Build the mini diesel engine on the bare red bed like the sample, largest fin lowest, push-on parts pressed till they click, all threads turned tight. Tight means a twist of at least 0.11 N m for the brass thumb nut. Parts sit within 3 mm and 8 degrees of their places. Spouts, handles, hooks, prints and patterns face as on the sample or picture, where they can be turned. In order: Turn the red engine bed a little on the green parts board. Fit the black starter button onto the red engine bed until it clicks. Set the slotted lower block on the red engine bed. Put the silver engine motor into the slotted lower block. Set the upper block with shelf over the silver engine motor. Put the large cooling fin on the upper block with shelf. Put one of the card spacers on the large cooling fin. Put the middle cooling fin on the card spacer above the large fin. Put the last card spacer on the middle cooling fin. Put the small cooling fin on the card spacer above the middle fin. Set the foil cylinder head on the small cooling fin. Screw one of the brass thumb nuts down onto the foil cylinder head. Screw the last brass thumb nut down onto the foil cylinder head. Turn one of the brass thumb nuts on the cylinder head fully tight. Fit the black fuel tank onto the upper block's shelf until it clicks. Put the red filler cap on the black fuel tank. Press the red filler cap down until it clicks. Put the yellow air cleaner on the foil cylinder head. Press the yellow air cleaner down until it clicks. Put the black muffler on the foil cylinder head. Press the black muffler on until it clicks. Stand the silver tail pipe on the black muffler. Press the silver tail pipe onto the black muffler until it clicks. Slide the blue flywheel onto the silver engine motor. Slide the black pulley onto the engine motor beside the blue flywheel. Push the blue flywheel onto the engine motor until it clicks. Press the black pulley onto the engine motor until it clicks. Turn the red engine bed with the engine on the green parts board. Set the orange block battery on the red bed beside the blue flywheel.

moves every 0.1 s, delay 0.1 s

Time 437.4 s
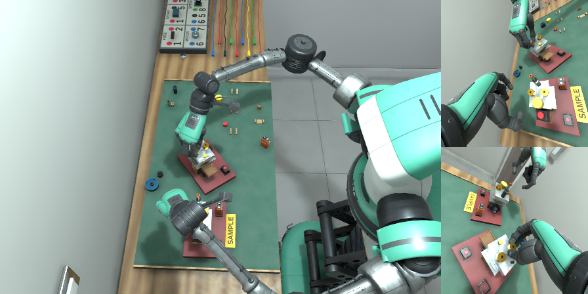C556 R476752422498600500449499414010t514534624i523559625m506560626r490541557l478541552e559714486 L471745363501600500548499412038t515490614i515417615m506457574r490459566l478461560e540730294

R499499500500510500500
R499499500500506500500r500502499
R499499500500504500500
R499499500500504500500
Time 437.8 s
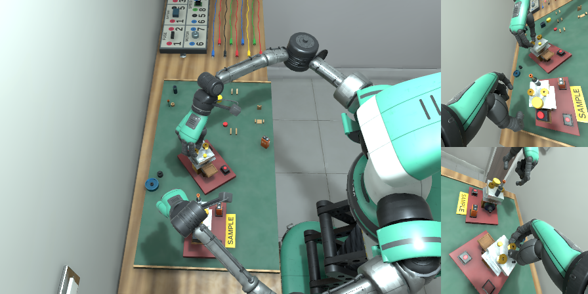C556 R476752422498600500441499419010t513534624i523559625m506560626r490543556l478542551e560713487 L471745363501600500548499412038t515490614i515417615m506457574r490459566l478461560e540730294

R499499500500504500500
R499499500500504501500
R499499500500506501500
R499499500500509500500t507532485m499483491
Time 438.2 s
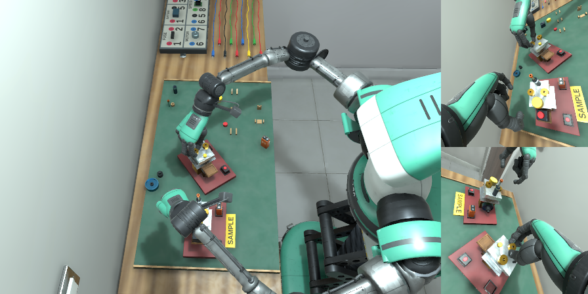C556 R476752422498600499436498423010t512534624i523559625m506560626r490543556l478542551e561713488 L471745363501600500548499412038t515490614i515417615m506457574r490459566l478461560e540730294

R499499500500508500500
hold
hold
R498499499500505500500t509531485i498485494m502486492
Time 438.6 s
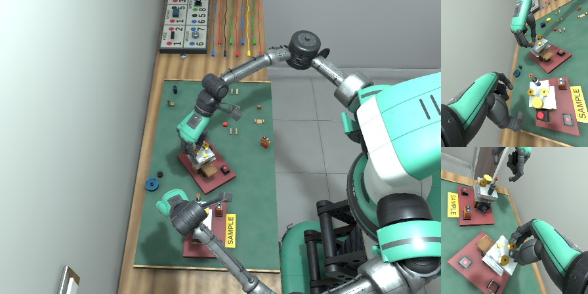C556 R476752422498600499431498428009t512535624i523559625m503558625r490543556l478542551e561712489 L471745363501600500548499412038t515490614i515417615m506457574r490459566l478461560e540730294

R498499499500509500500
R499499499500511500500
R499498499500511500500
R499498499501512500500e502491500
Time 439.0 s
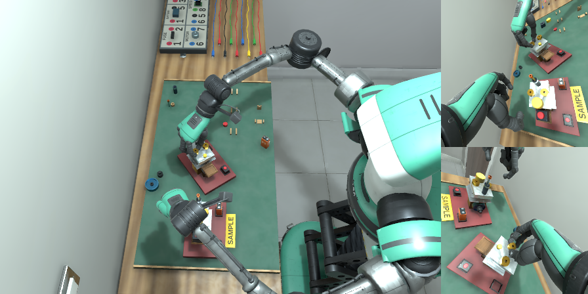C556 R476752422499600499422499437008t511535624i525558625m504558625r490543556l478542551e562711489 L471745363501600500548499412038t515490614i515417615m506457574r490459566l478461560e540730294

R499498499501512501500
R499498499500512501500t511531486
R499498500500511500500
R499498500500507500500
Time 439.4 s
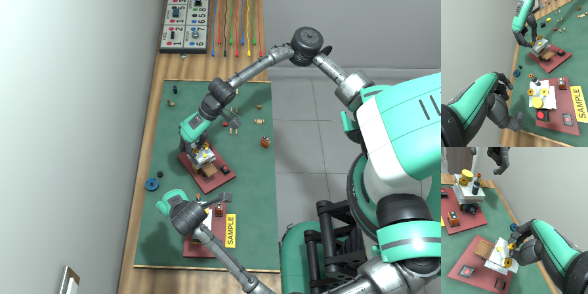C556 R476752422499600500413499451008t510535624i525558625m504558625r490543556l478542551e562709489 L471745363501600500548499412038t515490614i515417615m506457574r490459566l478461560e540730294

hold
hold
Rt510524490i496489495m501488494
Rt504508498i498496499m501496499
Rt500499500i500501500m500501500
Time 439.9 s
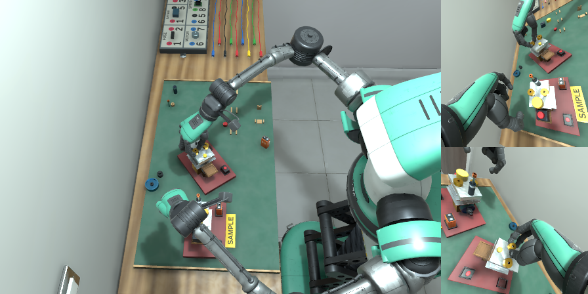C556 R476752422499600500412499452009t510535624i525559625m504558625r490543556l478542551e562709489 L471745363501600500548499412038t515490614i515417615m506457574r490459566l478461560e540730294

Rt500499500i501501500m500501500
R499499500t501499500i501502500m499502500
Rt501499500i500502500m499502500
Rt501498500i500503500m500503500
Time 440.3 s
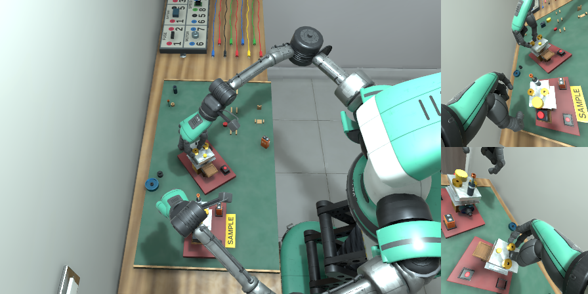C556 R476752422498600500412499453014t510531624i526561625m503560625r490543556l478542551e562709489 L471745363501600500548499412038t515490614i515417615m506457574r490459566l478461560e540730294

Rt501499499i500502500m500501500
Rt500499499i500501500
Ri500499500
hold
Rt501499501i499500500m501501500r500499502l500499501
Rt503500501i499501500m502502500r500496503l501497503
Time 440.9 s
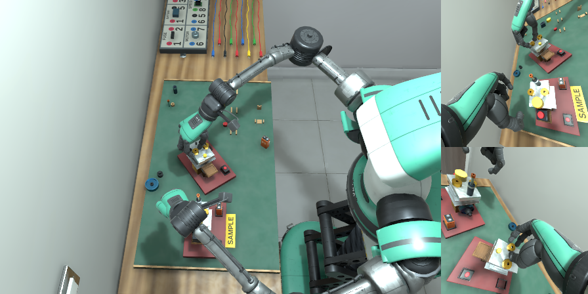C556 R476752422498600500412499453017t510530623i525562625m503562625r490543556l478542551e562709489 L471745363501600500548499412038t515490614i515417615m506457574r490459566l478461560e540730294

Rt504500501m502502500r500499505l500499504
Ri499501500m502501500r500499504l500499503
Rl500500502
R501497500r500500502l501500502
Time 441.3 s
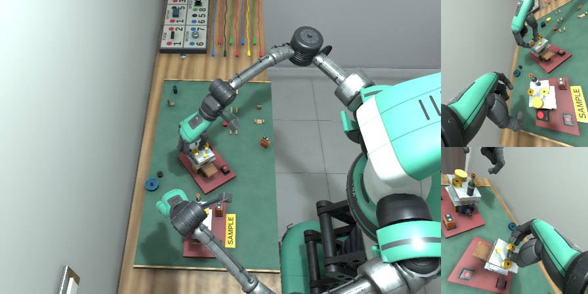C556 R476752422498600500412499453019t514529624i524563625m506563625r490541561l478540555e562709489 L471745363501600500548499412038t515490614i515417615m506457574r490459566l478461560e540730294

R501489500r500500502
R501482500500496500500r500500502l501500502
R502482501500487500500t501500500r500500502l500500502
R503487501500477500500r500500502
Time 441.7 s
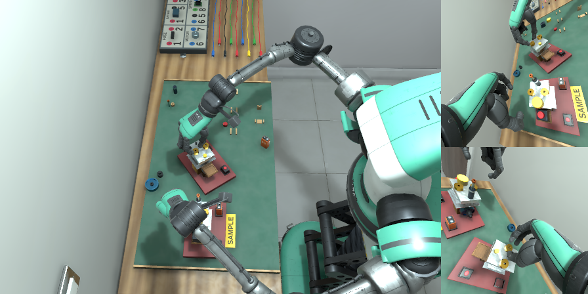C556 R476746422498600500416499446019t514529624i524563625m506563625r490541563l479540557e562708489 L471745362501600500548500412038t515490614i515417615m506457574r490459566l478461560e540730294

R503491502500471500500r500500502l500500502
R503493502500469500500
R503494502500469500500r500499501e490504492
R504495502500468500500e489502490
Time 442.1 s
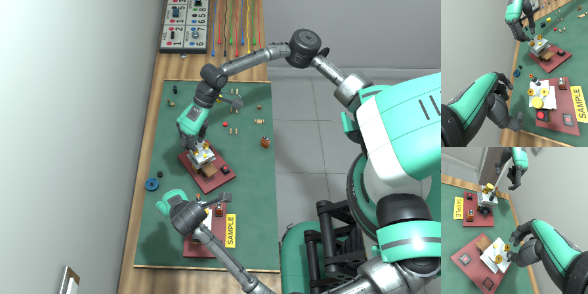C556 R478744423498600500445499417019t515529624i524563625m506563625r490541565l478539559e560711487 L471745363501600500548499412038t515490614i515417615m506457574r490459566l478461560e540730294

R505496502500468500500
R506497503500469500500
R505496503500469500500
R505497504500469500500
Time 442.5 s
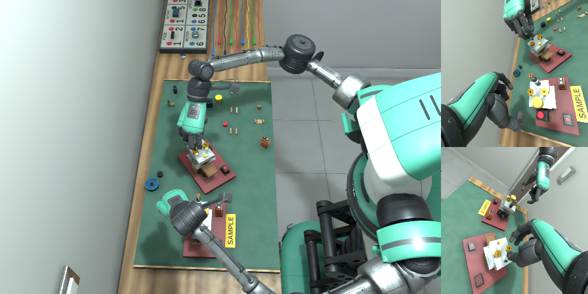C556 R480742424498600499486499401019t515529624i524563625m506563625r490540566l478539559e555712482 L471745363501600500548499412038t515490614i515417615m506457574r490459566l478461560e540730294

R505498504501468500500
R506498504501468500500e483497477
R506498503501469500500e484495476
R506500503500469500500e486497476
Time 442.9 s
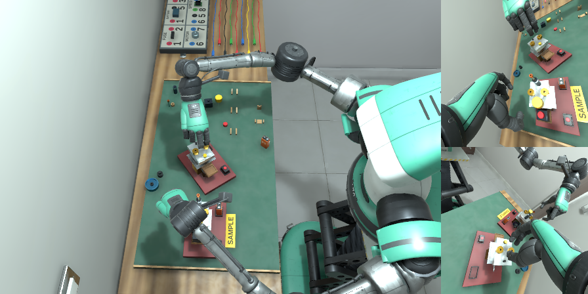C556 R482742426498600499531500405019t515529624i524563625m506563625r490540566l478539559e548712473 L471746362501600500548499412038t515490614i515417615m506457574r490459566l478461560e540730294

R505502503500468500500e487498474
R505507503501472500500
R504512502501483500500
R502514501
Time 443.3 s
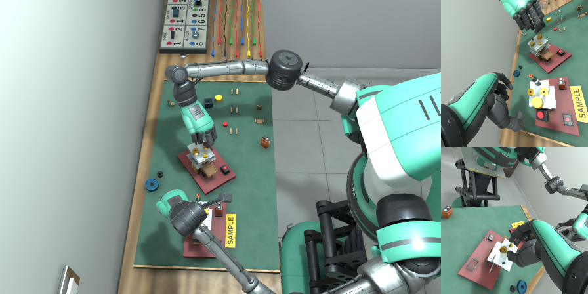C556 R484744426498600499563500422019t515529624i524563625m506563625r490540566l478539559e544712465 L471746362501600500548499412038t515490614i515417615m506457574r490459566l478461560e540730294

R501509502500499500500
hold
hold
hold
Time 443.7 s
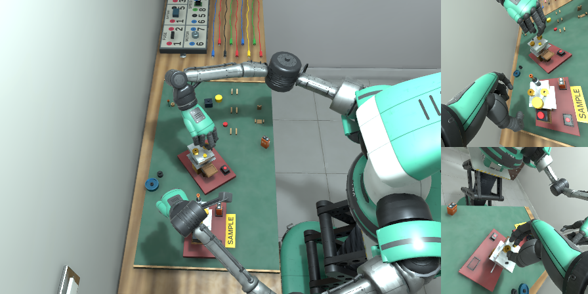C556 R484747427498600499564500423019t515529624i524563625m506563625r490540566l478539559e544713466 L471745362501600500548499412038t515490614i515417615m506457574r490459566l478461560e540730294

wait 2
R500503500t500498500i500502500m500502500
R500508500
R500511500m500502500
R500510500
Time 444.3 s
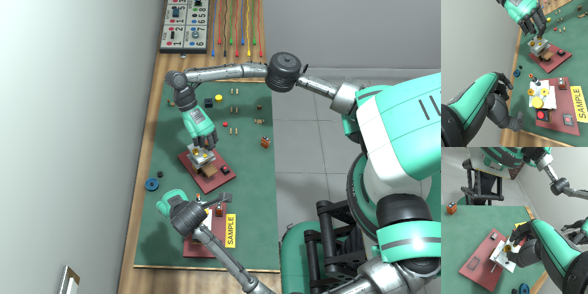C556 R484749427498600499564500423022t515528624i524565625m506565625r490540566l478539559e544714466 L471745362501600500548499412038t515490614i515417615m506457574r490459566l478461560e540730294

R500510499
R500509499
R501506500
hold
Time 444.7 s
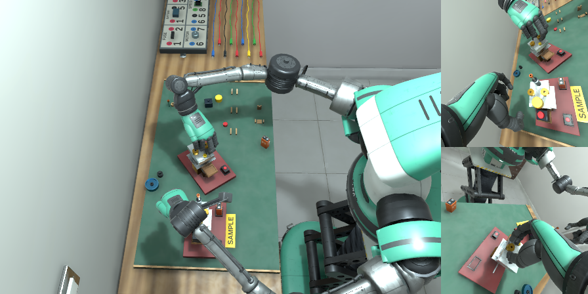C556 R484753427498600499564500423023t515528624i524565625m506566625r490540566l478539559e544716467 L471745363501600500548499412038t515490614i515417615m506457574r490459566l478461560e540730294

hold
R500499500
Rt500503500i500498500m500498500
Rt500506500i500496500m500495500
hold
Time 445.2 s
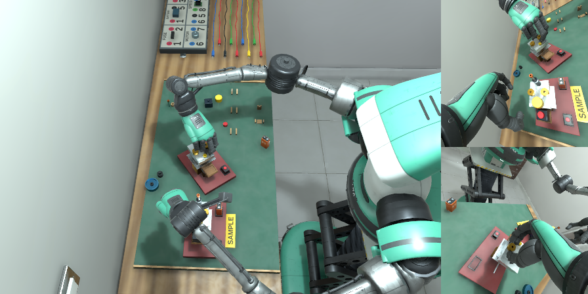C556 R484753427498600499564500423019t515530624i524564625m506564625r490540566l478539559e544716467 L471745363501600500548499412038t515490614i515417615m506457574r490459566l478461560e540730294

Rt500501500i500496500m500495500
Ri500496500m500495500
Ri500496500
Rt501509498i499499500m500498499
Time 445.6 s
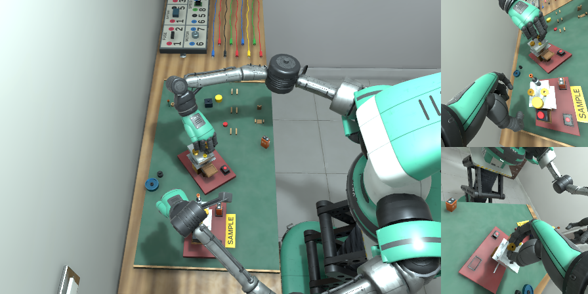C556 R484753427498600499564500423015t515530625i524560625m506559626r490540566l478539559e544716467 L471745362501600500548499412038t515490614i515417615m506457574r490459566l478461560e540730294

Rt502522493i498494497m500494496r500501498l500500498
Rt504532487i498488495m499489494r500500497
Rt504533486i498486494m499487493r500500497l501500497
Ri497485494m499486493r500500497
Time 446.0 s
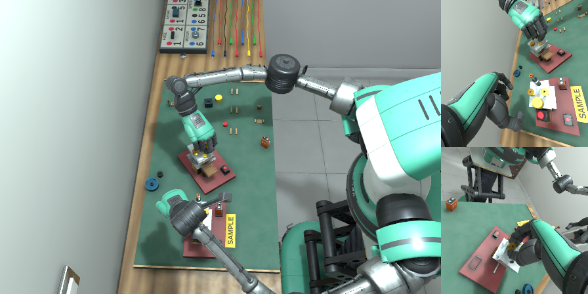C556 R484753427498600499564500423010t515534624i524560625m505557624r490540563l478540557e544716467 L470746363501600500548499412038t515490614i515417615m506457574r490459566l478461560e540730294

Rm500488494r500500497l501501498
Rr500500497l501501498
Rm501490495r500500497l500500498
Rl500500498
Rr500501497l500500498
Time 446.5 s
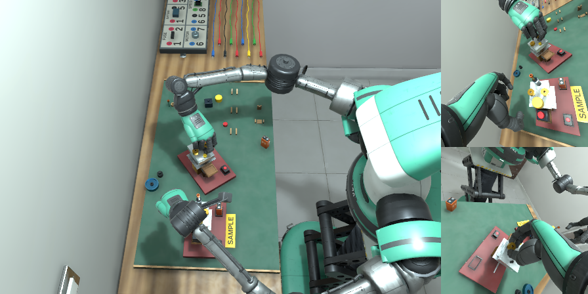C556 R484753427498600499564500423010t515533624i523560625m506556624r490540559l479540554e544716467 L470746363501600500548499412038t515490614i515417615m506457574r490459566l478461560e540730294

R502499499500501500500
R502499500500502500500t503531486l500501498
R502499500500503500500
R501499500500506500500r499501499
R501499500500509500500
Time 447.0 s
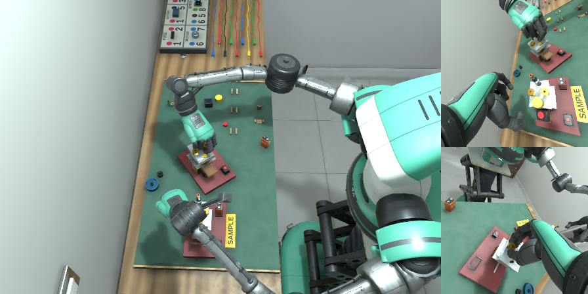C556 R484753427498600499561500421010t515533624i523560625m506557624r490541557l478541551e545716468 L470746363501600500548499412038t515490614i515417615m506457574r490459566l478461560e540730294

R502499499500511500500
R502499499500512500500t504528488i498486495m499490495r500502499l500501499
R501499499499512500500t505531486i498485494m499488494e507498512
R501499499499511500500
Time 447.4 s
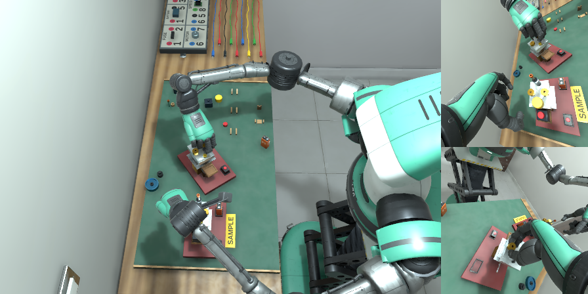C556 R484753427498600500548500412010t512534624i524559625m506557624r490543556l478542551e547717473 L470746363501600500548499412038t515490614i515417615m506457574r490459566l478461560e540730294

R501499499500508500500
R501499499500505500500t508531486
R501499498500504500500
R501499499500504500500
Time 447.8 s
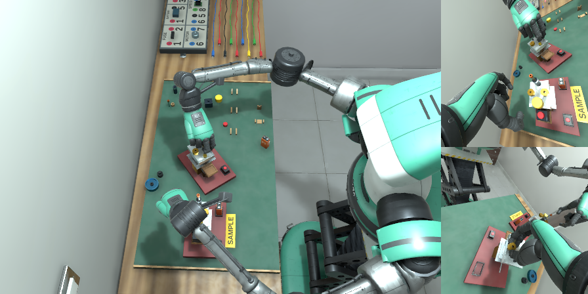C556 R484753427498600499539500408009t511534624i524559625m505558624r490543555l478542550e549716475 L470746363501600500548499412038t515490614i515417615m506457574r490459566l478461560e540730294

R501499499500504500500
R501499498500504500500t510531486
hold
hold
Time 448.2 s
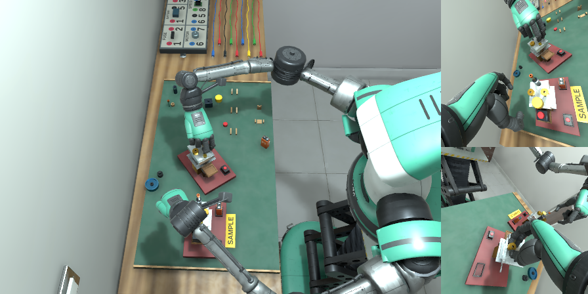C556 R484753427498600500534500406009t511534624i525558625m505558624r490543555l478542550e550717476 L470745363501600500548499412038t515490614i515417615m506457574r490459566l478461560e540730294

R501499499499504500500
R501499499500509500500t512531486i496486494
R501499498500511500500
R501499499500512500500
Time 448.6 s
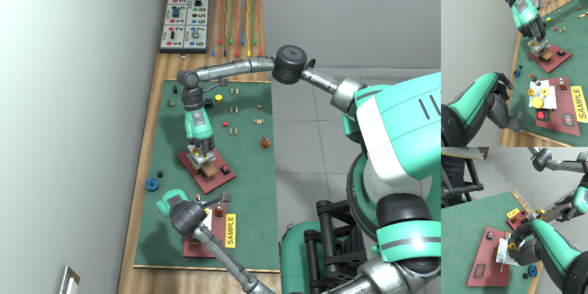C556 R484753427498600499527500404009t511534624i524559625m506558624r490543555l478542550e551717479 L470745363501600500548499412038t515490614i515417615m506457574r490459566l478461560e540730294

R501499499500512500500
R502499499500511500500
R502498499500511500500t513531485i497483493m500491495
R502498499500511500500
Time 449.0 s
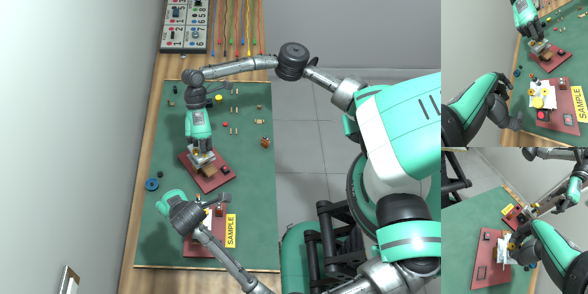C556 R483753427498600500511500401008t510535624i523560625m505555624r490543555l478542550e554717482 L470746363501600500548499412038t515490614i515417615m506457574r490459566l478461560e540730294

hold
R503498499499503501500t515531486
hold
R503498499500500500500
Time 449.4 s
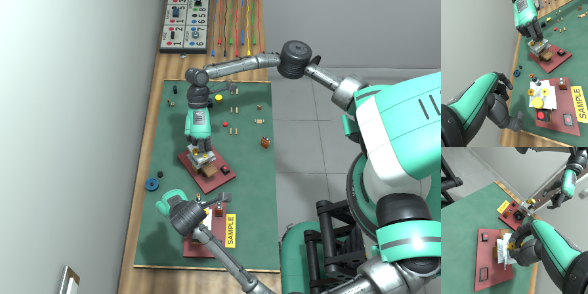C556 R483753427498600499503499400008t511535624i523560625m506555624r490543555l478542550e556717484 L470746363501600500548499412038t515490614i515417615m506457574r490459566l478461560e540730294

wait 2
R502499500
Rt516531485i497482492
hold
R502499499
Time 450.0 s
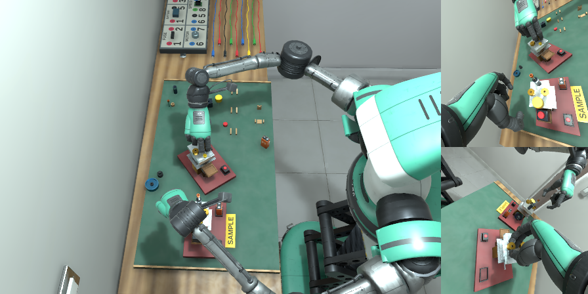C556 R483753427498600499504499400008t512535624i523560625m506556624r490543555l478542550e555717483 L470746362501600500548499412038t515490614i515417615m506457574r490459566l478461560e540730294

Rt513527489i498484494m500493497
R502498499500498500500t506512497i499493498m500497499
R503498499500494500500t500499500i500501500m500501500
R503499499500482500500
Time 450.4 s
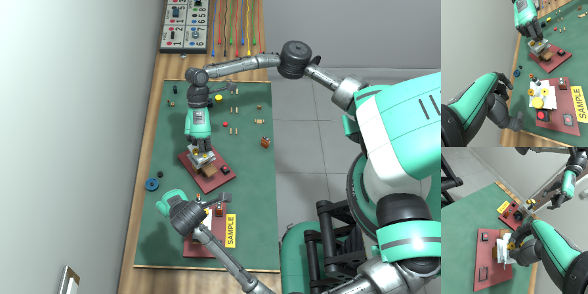C556 R483753427498600499507499400011t511533624i524561625m506556624r490543555l478542550e555718483 L470746363501600500548499412038t515490614i515417615m506457574r490459566l478461560e540730294

R503499499501468500500t500499500i499502500m500502500
R502499499501459500500t501499500i499502500m500502500
R501499499500458500500t501498499i500503500m500502499e475495460
R501500499500471499500i500501500m500502499
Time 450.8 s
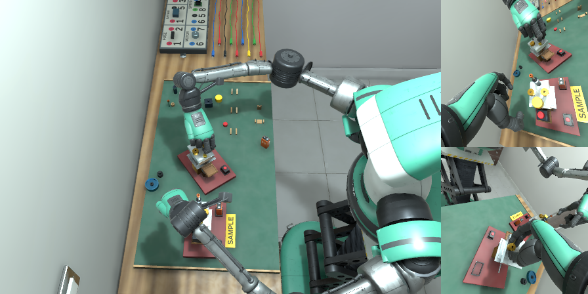C556 R484753427498600499554500416017t512530624i523563625m506559624r490543555l478542550e546717470 L471745363501600500548499412038t515490614i515417615m506457574r490459566l478461560e540730294

R501499500500487500500i500499500
hold
hold
Rt503500501i501499500m500502502r500497507l501497506
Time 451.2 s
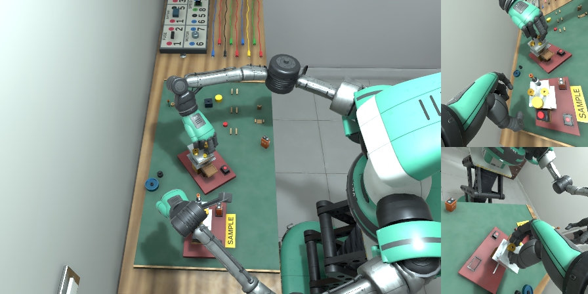C556 R484753427498600498564500423018t512529623i523563625m506561624r490543555l478542550e544717467 L471745363501600500548499412038t515490614i515417615m506457574r490459566l478461560e540730294

Rt503503501i501496500m500499502r500497511l501497509
Rm500498501
Rt501502500i500495500m500495500
Rt501509497i499497498m500497498r500500501
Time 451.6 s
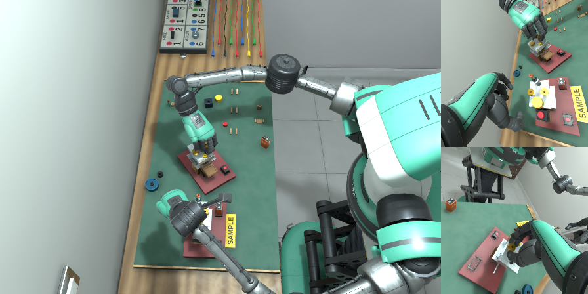C556 R484753427498600498564500423014t514530625i524559626m506559625r490540566l479539559e544717467 L471745363501600500548499412038t515490614i515417615m506457574r490459566l478461560e540730294

Rt503521493i498492497m500492496r500500497l500500498
Rt504532487i497487494m500488493l501500497
Rt504530487r500500497
Rt503530487i498485494m499487494r500500497l501501497
Rr500500497
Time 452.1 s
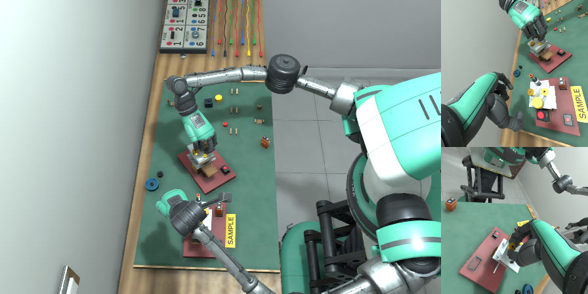C556 R484753427498600498564500423011t515533624i523559625m507558624r490540563l479539557e544717467 L470746363501600500548499412038t515490614i515417615m506457574r490459566l478461560e540730294

Rr500500497l500500498
Rr500500497l500500498
hold
R501499499500502500500r500501497l500501498
R501499499500503500500
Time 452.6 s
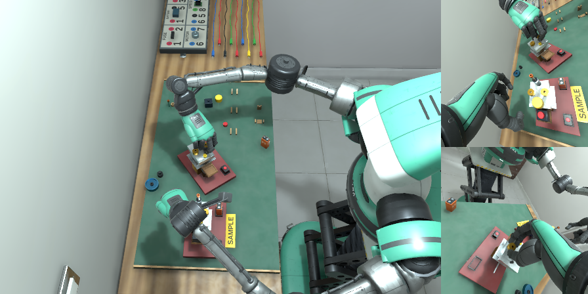C556 R484753427498600498563500423011t515533624i524559625m506558624r490540559l479540553e544717467 L470745363501600500548499412038t515490614i515417615m506457574r490459566l478461560e540730294

R501499499500506500500
R501499499500509500500r500501499l500501499
R501499499500511500500
R501499499500511500500
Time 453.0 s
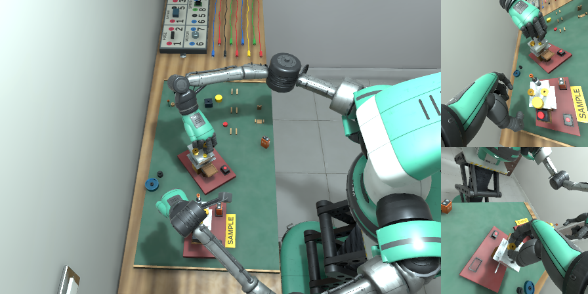C556 R484753427498600499555500417010t514533624i524558625m506558624r490541557l478541552e546717470 L470745363501600500548499412038t515490614i515417615m506457574r490459566l478461560e540730294

R501499499500511500500t505530487r499501499
R501499499500511500500
R501499499500511500500
R501499499500511500500
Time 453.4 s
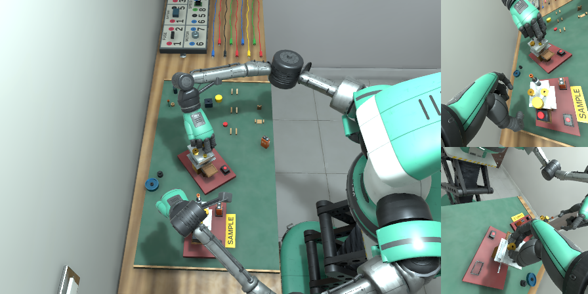C556 R484753427498600499542500409009t512533623i525558625m506557624r490542556l478542551e548718474 L470745363501600500548499412038t515490614i515417615m506457574r490459566l478461560e540730294

R501499499500507500500
Rt509529487r500501500
R501499499500501500500
hold
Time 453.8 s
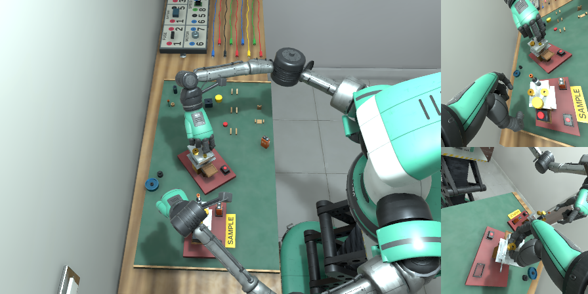C556 R484753427498600499534500406009t511534623i525558624m506557624r490543556l478542551e549718476 L470745363501600500548499412038t515490614i515417615m506457574r490459566l478461560e540730294

hold
R501499499500504500500e504497504
R501499499500509500500e508497509
R501499499500511500500t510529487i496486494
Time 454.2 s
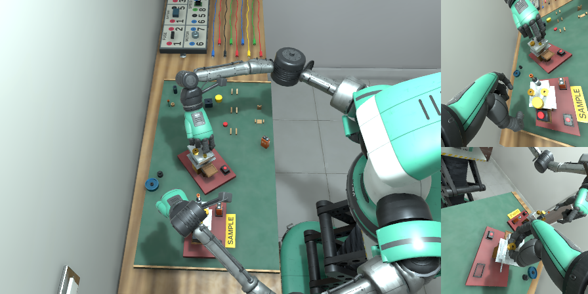C556 R484753427499600499530500405009t511534623i525558624m506557624r490543556l478542551e551717478 L470745363501600500548499412038t515490614i515417615m506457574r490459566l478461560e540730294

R501499499500511500500
R501499499500511501500
R501499499500512501500t513529487
R501499499500512500500
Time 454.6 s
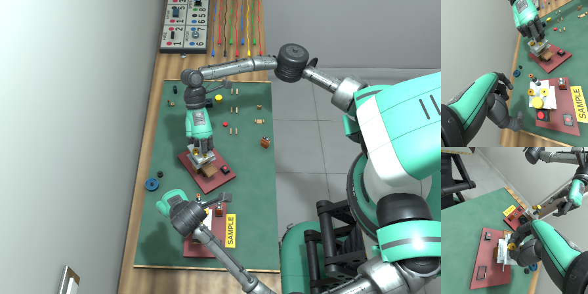C556 R484753427498600500515500401009t510534623i524558625m506557624r490543556l478542551e554718482 L470746363501600500548499412038t515490614i515417615m506457574r490459566l478461560e540730294

R501499500500511500500
R502499500500507500500
Rt514529487i497484494m500490495
hold
